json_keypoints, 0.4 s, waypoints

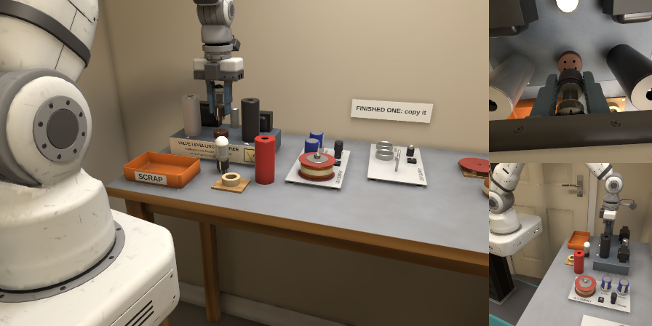R 587 100 128, -1 0 -100, 16 -99 0, 30. Camera -131 -380 356, 79 46 -40, 49 -87 -2
{"arm": {"points": [587.6, 100.4, 248.2, 582.7, 124.9, 128.2, 590.9, 75.9, 128.2]}}

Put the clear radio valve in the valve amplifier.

{"arm": {"points": [588.6, 101.0, 228.9, 584.9, 119.0, 108.9, 590.9, 82.9, 108.9]}}
